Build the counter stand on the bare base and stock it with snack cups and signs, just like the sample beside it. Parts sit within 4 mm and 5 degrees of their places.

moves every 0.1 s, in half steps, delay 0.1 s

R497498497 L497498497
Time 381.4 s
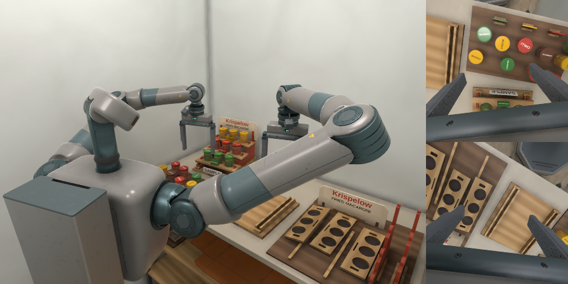C523 R558624472500600500407500537128e571556387 L479636546500600500407500537128e394580548

R497494497 L497496497
R497488497e501490506 L497488497e503494500
R497478500e501478506 L497478500e503482500
R497466500e501466506 L497466500e503470500
R496456499e501458506 L496456499e503460500
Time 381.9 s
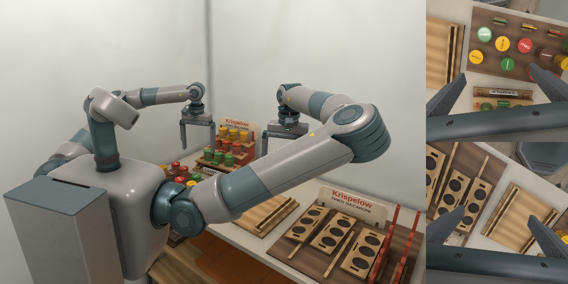C523 R558622472500600500407500537128e571554387 L479634546500600500407500537128e394577548

R497446497e499450504 L497446497e503454500
R497436497e499444504 L497436497e504446498
R498436499e499442504 L497436497e504446498
R498440499e501444506 L497442497e504448498
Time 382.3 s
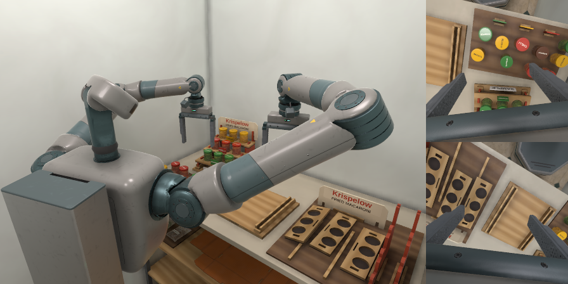C523 R558613472500600500407500537128e571545387 L479624546500600500407500537128e394568547

R497442497e501446506 L497444500e503448500
R496444499e501446506 L497444500e503448500
R496446499e501446506 L497446500e503450500
R497446497e501446506 L497448497e504452501
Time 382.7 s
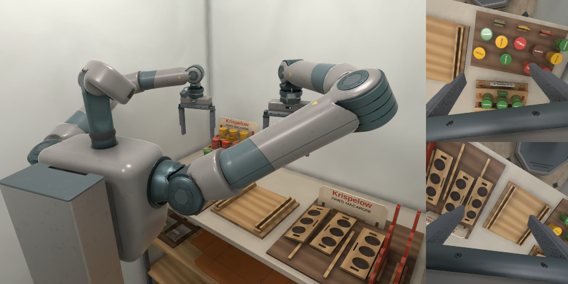C523 R558603472500600500407500537128e571535387 L479614546500600500407500537128e394558547

R497446497e501446506 L497446497e504450501
R497442497e501444506 L497442497e503448500
R497442497e501444506 L497442497e503446500
R497442497e501444506 L496442499e503446500
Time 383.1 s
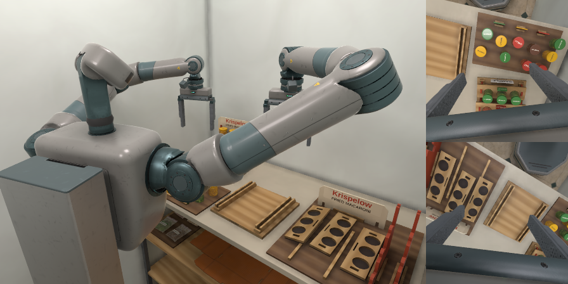C523 R558594472500600500407500537128e571526387 L479605546500600500407500537128e395549547

R496444499e501446506 L496446499e503450500
R496446499e501448506 L496446499e503452500
R496448499e501448506 L497450497e504454501
R498448499e501448506 L498448499e504452501
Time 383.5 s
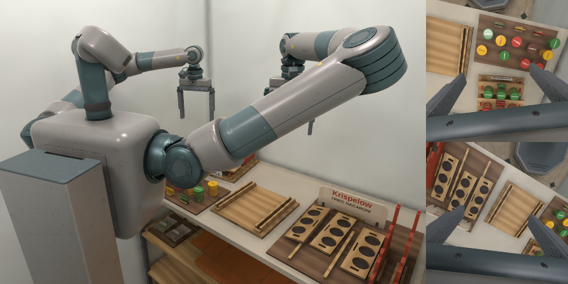C523 R558584472500600500407500537128e570517387 L479596546500600500407500537128e394540547

R497446497e501446506 L497446497e504450501
R497444497e501446506 L496444499e503448500
R497444497e501446506 L496444499e503448500
R496446499e501446506 L496446499e503450500
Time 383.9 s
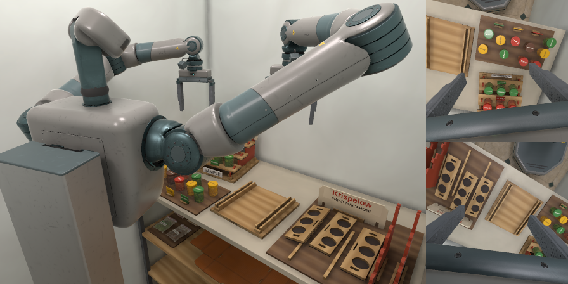C523 R558575472500600500407500537128e571507387 L479587546500600500407500537128e394530547

R496446499e501446506 L497446497e504450501
R496446499e501446506 L497446497e504450501
R497450497e502448507 L497450497e504452501
R497458497e503452505 L497458497e503456503
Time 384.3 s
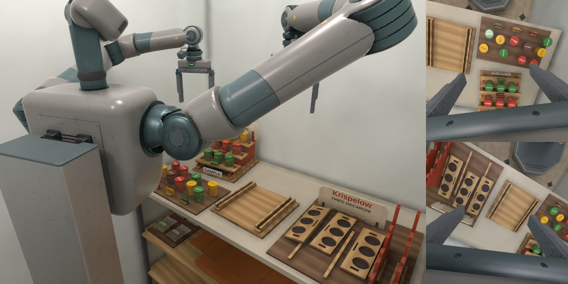C523 R558566472500600500407500537128e571498387 L479578546500600500407500537128e394521547

R497468497e503464505 L496470499e503468503
L496482499
hold
hold
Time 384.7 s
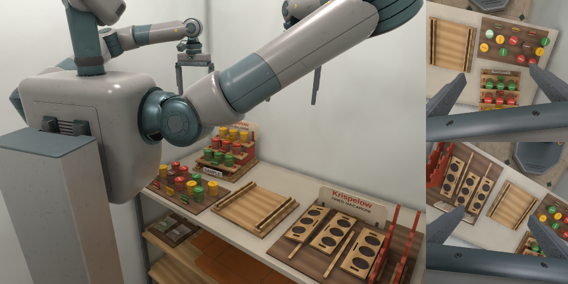C523 R558562472500600500407500537128e571494387 L479573546500600500407500537128e394517548

hold
hold
L498500496
L499504494498502499500
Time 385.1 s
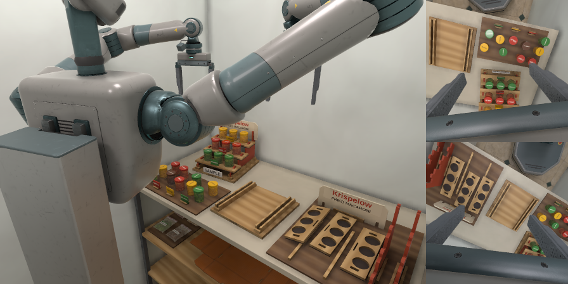C523 R558561472500600500407500537128e571494387 L479573546500600500407500537128e394517548

L501510493
L503514493497502497500
L506520489496504499500e509530508
L507526485494504498500e512538510
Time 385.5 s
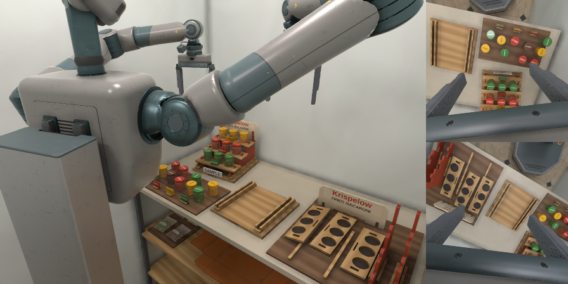C523 R558561472500600500407500537128e571494387 L480576545500600498407501538128e395519548

L508532483493506497500e511544512
L509534482493506497500e510546510
L510540478491506495500e512552510
R496496499 L511544473491508495500e512560510
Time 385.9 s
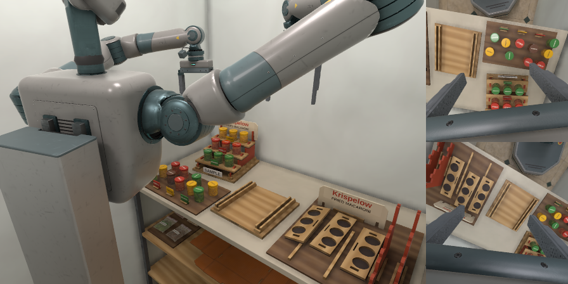C523 R558561472500600500407500537128e571494387 L482582542502600494409504541128e396527550

L514548470489508494500e512566510
L515550468488508493500e515572510
L516554464485508493500e514578508
L517558463485508493500e513580506
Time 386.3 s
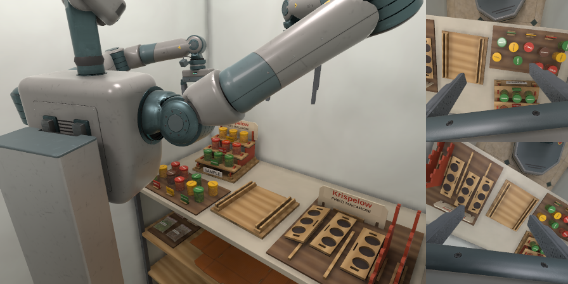C523 R558561472500600500407500537128e571493387 L485591537505599486411511545128e398539552

L517560460483508492500e516586503
L518560455485508490500e512590502
L518560453483508489500e510598498
L517560450483508489500e508602493
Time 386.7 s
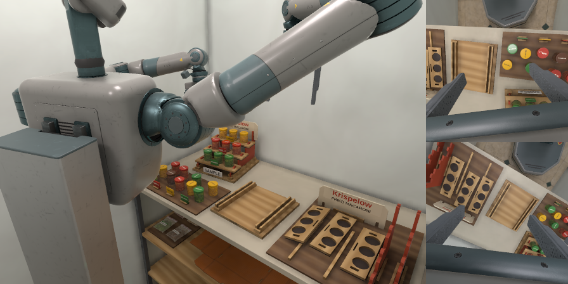C523 R558561472500600500407500537128e571494387 L489602530509597477414520548128e399554552

L515562446482506488500e506606489
L517564444480506487500e504608485
L517562444480504487500e503612480
L515560443478504485500e502610476
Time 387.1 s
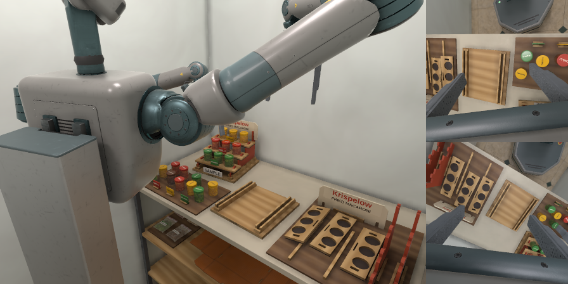C523 R558561472500600500407500537128e571494387 L492613520515592465418531548128e400572550

L513560439478502485500e499616469
L512558438478502485500e496614463
L512558438478500485500e495618455
L510554439477498484500e492616450
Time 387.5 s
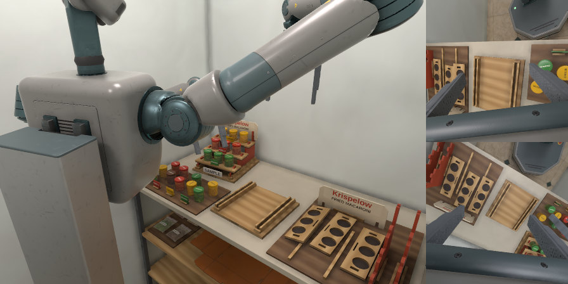C523 R558561472500600500407500537128e571493387 L495623510522586453422544544128e399592544

L509554441477496484500e489618443
L508552442477494484500e486614438
L505550443477492484500e484612431
L504550444477490487500e482608424
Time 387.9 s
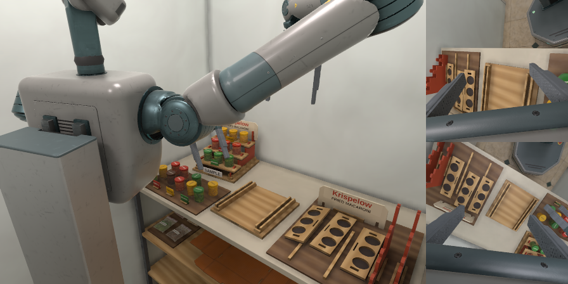C523 R558561472500600500407500537128e571493387 L497633500531576442425557535128e396612534

L501550444477488487500e480604420
L500548446477488487500e478600413
R497498497 L497548449479486488500e476596409
L495548452479484488500e474590405
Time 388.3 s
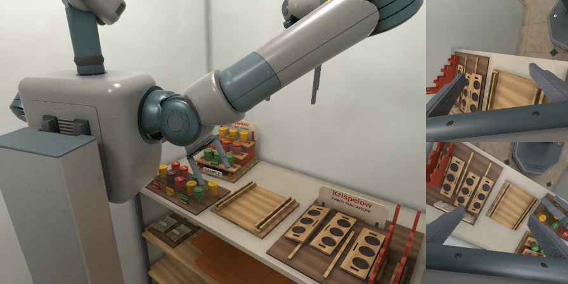C523 R558561472500600500407500537128e571493387 L497642491541564435428567521128e392630519

L491548454479484491500e470584399
L487548456479482491500e469576395
L484548459481482492500e468570392
L481550459482480493500e467564391
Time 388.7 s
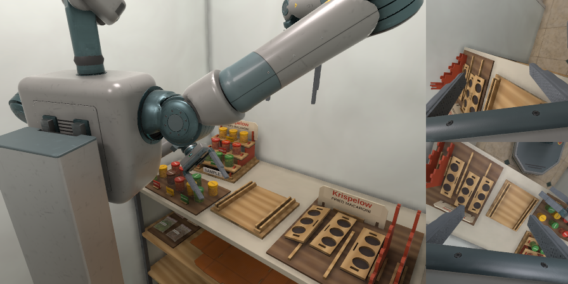C523 R558561472500600500407500537128e571493387 L496650483551553433431572504128e386644501

L480550461483480496500e467558391
L476552463483480499500e467550391
L473552463483478499500e465542390
L469554465484478500500e465536390
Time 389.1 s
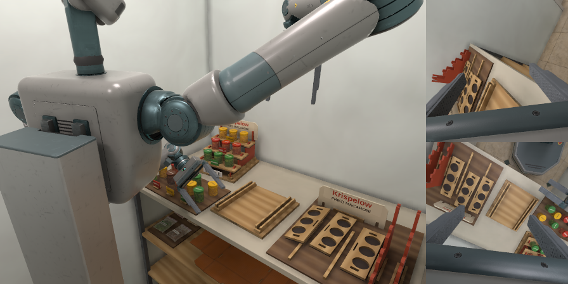C523 R558561472500600500407500537128e571493388 L492659477560545434432573488128e380654482

L466554465486478502500e464530392
L464552466485480503500e467524394
L462552464486480504500e467518397
L459552465488480506500e469512398
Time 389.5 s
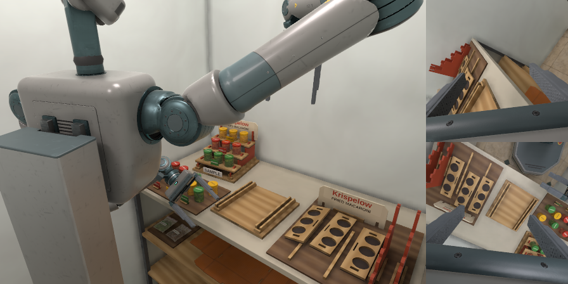C523 R558561472500600500407500537128e571493388 L487669471568540438434570473128e373659463

L459552465489482507500e469508401
L456548465489482507500e470502407
L456548465489484507500e472500411
L455546464490484510500e471496415
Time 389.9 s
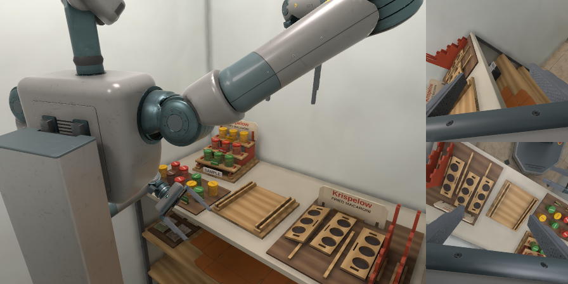C523 R558561472500600500407500537128e571493388 L479678465573539444435565461128e368659446

L455544467490484510500e474494420
L455540467492486509500e476490424
L457538468492488509500e477488430
L458534469494488508500e480488435
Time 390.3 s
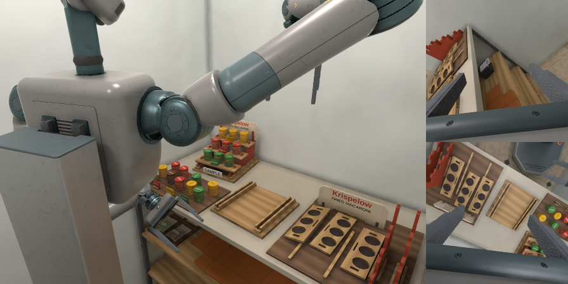C523 R558561472500600500407500537128e571493388 L472685460575540448435559452128e363658432

L461532469494490508500e481488441
L463530473495490509500e483488448
L466526475495492509500e485486455
L469522478497492507500e487488459
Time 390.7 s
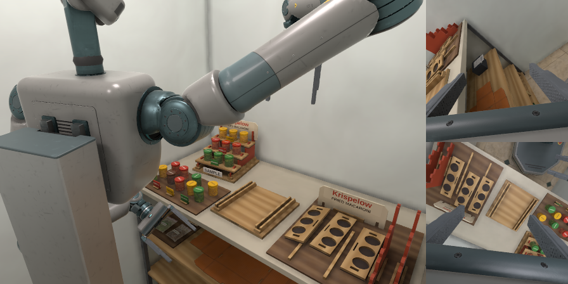C523 R558561472500600500407500537128e571493388 L466691455576542451436554446128e360656423

L472518480496494505500e490488464
L477514481496496505500e491492470
L480510484497496503500e493492477
L484508487497498503500e495494483
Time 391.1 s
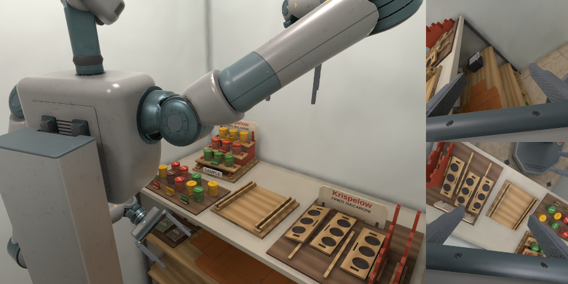C523 R558561472500600500407500537128e571493388 L462694452577544453436551443128e358654417

L489506491499498502500
hold
hold
hold
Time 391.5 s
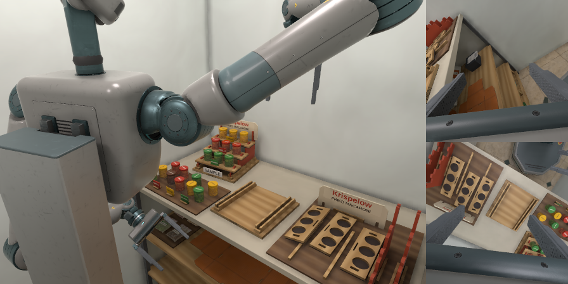C523 R558561472500600500407500537128e571493388 L461695451577544453436550442128e357653416

hold
hold
L496498499
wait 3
B501501500
B507509500
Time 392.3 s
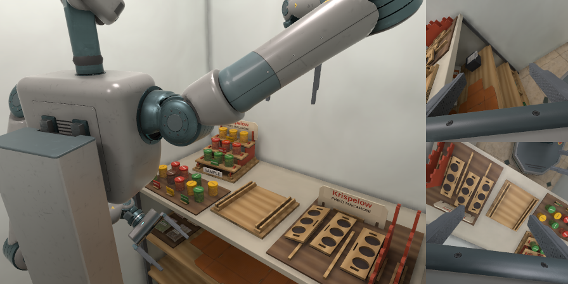C523 R558561472500600500407500537128e571493388 L460695451577544453436550442128e357653416

B516521500
L495498503 B525534499
B529540500
B529539500
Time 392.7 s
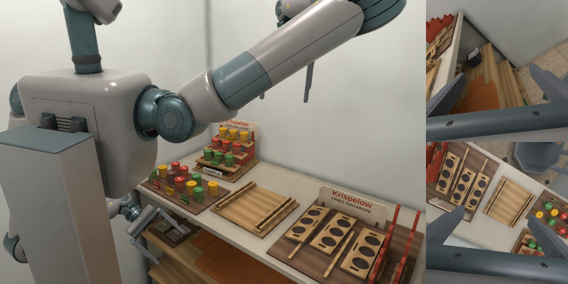C523 R550561484500600500407500537128e563492401 L452694463577544454436550442128e349653428

B523531500
B513517500
hold
hold
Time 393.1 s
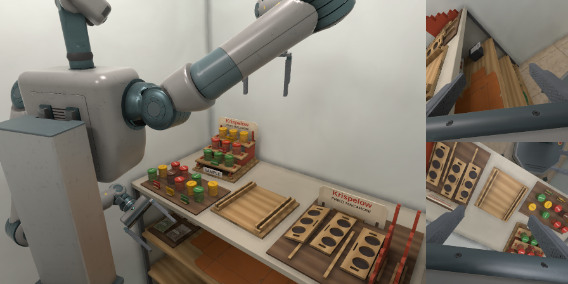C523 R543561496500600499407501537128e557494409 L446694474577543453436550442128e343653437

hold
hold
hold
hold
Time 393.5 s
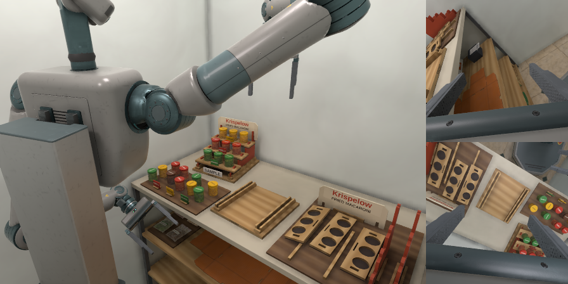C523 R546561492500600500407500537128e558493410 L447694472577544453436550442128e344653437

hold
hold
hold
hold
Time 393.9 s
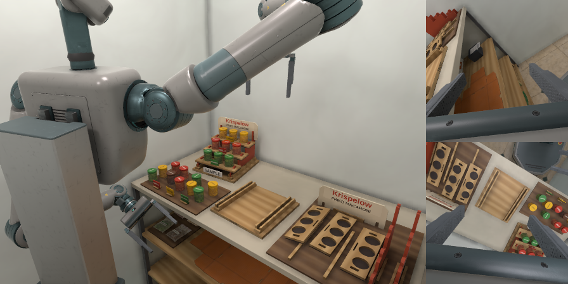C523 R545561493500600500407500537128e558493409 L447694472577544453436550442128e344653437

hold
hold
E497500
L498498499 E479503
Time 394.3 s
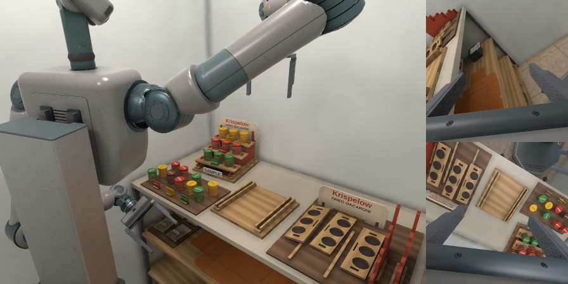C523 R545561494500600500407500537128e558493410 L447694472577544453436550442128e344653437

E451508
E426512
E419513
E436510
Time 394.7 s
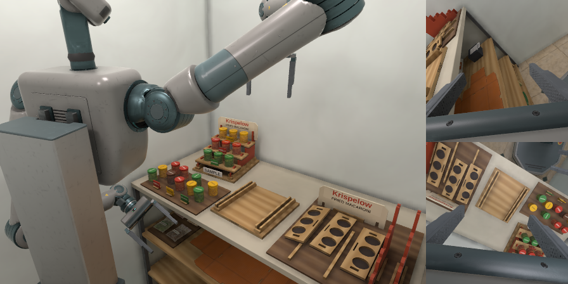C523 R545561493500600500407500537128e558493409 L447694472577544453436550442128e344653437

hold
R496498499
hold
hold
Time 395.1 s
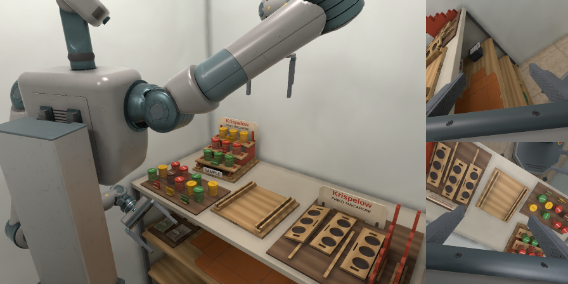C523 R545561493500600500407500537128e558493410 L447694472577544453436550442128e344653437

hold
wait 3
R501496498500504500500
R509496497502510501500
R521496494504520499500
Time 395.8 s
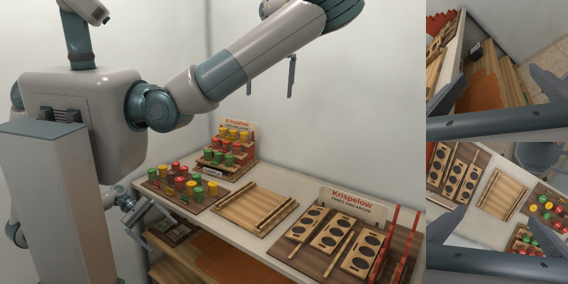C523 R545561493500600500407500538128e558494409 L447694472577544453436550442128e344653437

R532498491504528499500e501508477
R543498488506536500500e500508473
R553500485506544502500e499510470
R562500482508552502500e500516465
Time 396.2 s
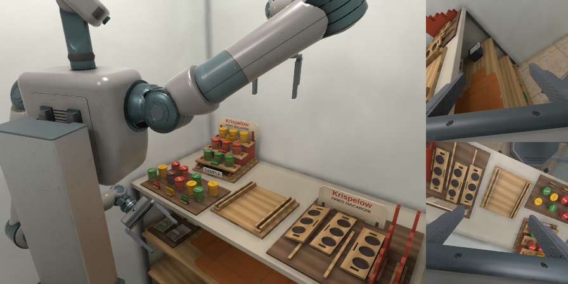C523 R552561492499600503415498553128e558495405 L447694472577544453436550442128e344653437

R572504476508560502500
R582506471508568502500
R588512465508574502500e503530455
R595516458509580505500e502530453
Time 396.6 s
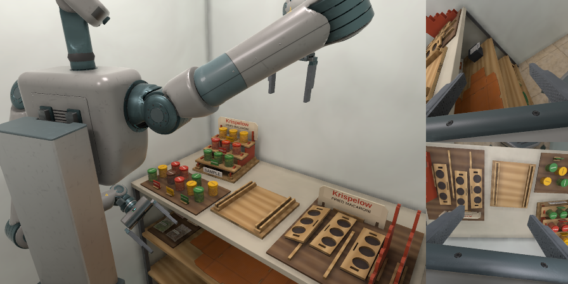C523 R565562488499600508440493580128e559500397 L447694472577544453436550442128e344653437

R598522453508584507500
R603530446508588509500
R604540440508592509500
R604548436505594510500e505552456
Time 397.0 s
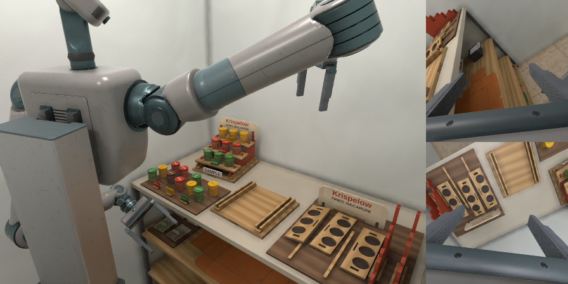C523 R583567480499599514488487598128e559507388 L447694472577544453436550442128e344653437

R601556431505596512500e509560459
R599564430504596514500e509562463
R593574428502596513500e508560467
R588582427500596515500e508560473
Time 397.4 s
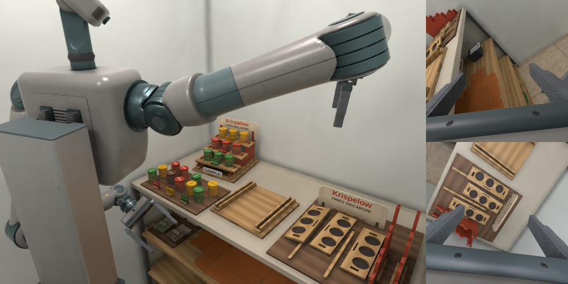C523 R601577468500599517545485588128e560517382 L447694472577544453436550442128e344653437

R579588428498594514500e509562478
R574592431498592514500e511562485
R567594433496590513500e512564489
R559596437494588513500e514564496
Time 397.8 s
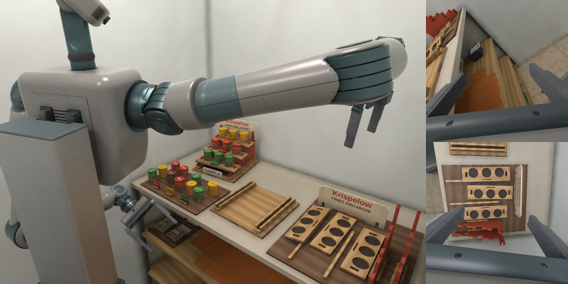C523 R615593456500599517586491550128e562528378 L447694472577544453436550442128e344653437

R552594441492584512500e513560500
R544592447492578512500e511554504
R539588449491574510500e512550508
R535582454489568507500e513546512
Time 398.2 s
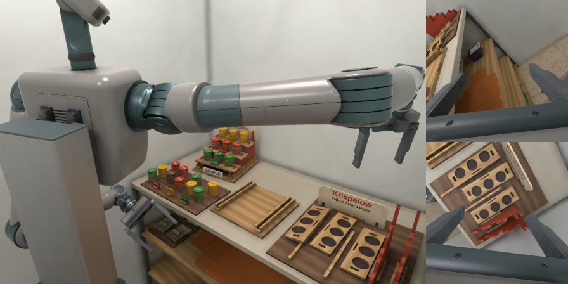C523 R625610446499599513600501503128e564538378 L447694472577544453436550442128e344653437

R531576459490564505500e512542514
R526568464491558503500e512540514
R523562467491554503500e510532516
R520552470489548501500e511526518
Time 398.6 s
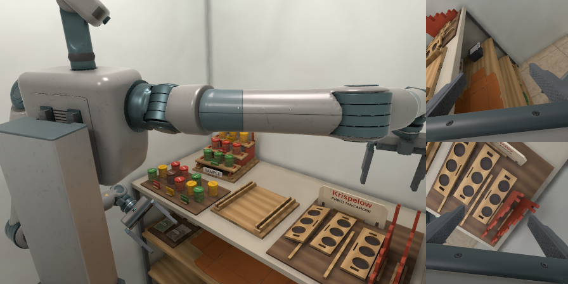C523 R631624439499600508593504465128e566545381 L447694472577544453436550442128e344653437

R516544474489542501500e509522518
R515536479492534500500e508520515
R512528483494530498500e507518511
R509522486494524498500e505514510
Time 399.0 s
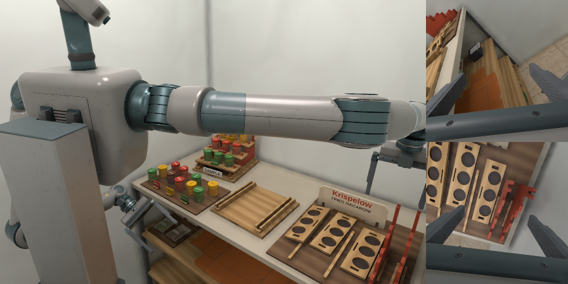C523 R634632435499600503582502442128e567548383 L447694472577544453436550442128e344653437

R505516489496518499500e505512510
R503510490496512499500
hold
hold
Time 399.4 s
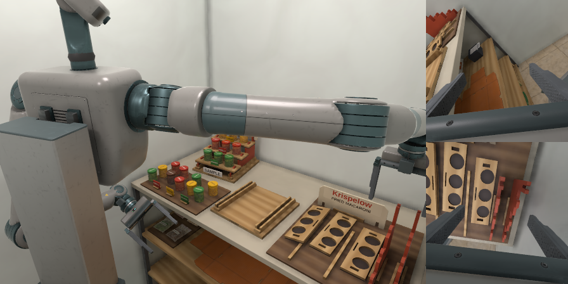C523 R636635433500600500575500434128e568550384 L447694472577544453436550442128e344653437

hold
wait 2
R494494498
hold
R494494498
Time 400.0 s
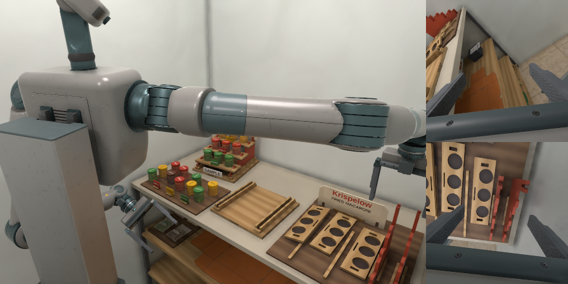C523 R635635433500600500575500434128e568549384 L447694472577544453436550442128e344653437

hold
hold
R496496499500500500460
R496496499500500500460
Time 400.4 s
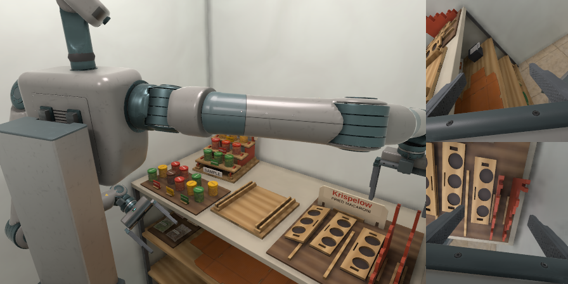C523 R635635433500600500575500434127e568549384 L447694472577544453436550442128e344653437

R496496499500500500460
R496498499500500500460
R498498499500500500460
R498498499500500500476
